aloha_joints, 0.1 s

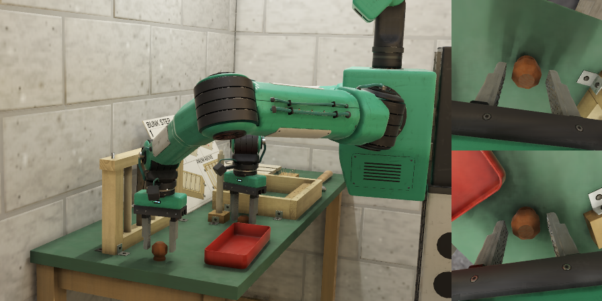R joints 86 19 -103 120 -101 79 -143, 399 -5 35, 0 0 -100, 91 -42 0, 50. L joints 101 54 -120 111 88 -67 145, 529 294 34, 0 -1 -100, 100 0 0, 50. Torso joints 587. Camera 69 1591 475, 23 -96 -16, -97 -24 3
[1.766, 0.951, -2.099, 1.945, 1.539, -1.177, 2.537, 0.46, 1.506, 0.337, -1.804, 2.097, -1.755, 1.385, -2.491, 0.45, 0.587]

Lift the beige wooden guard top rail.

[1.853, 0.972, -2.076, 1.972, 1.613, -1.253, 2.520, 0.46, 1.573, 0.348, -1.734, 2.129, -1.662, 1.429, -2.488, 0.45, 0.585]
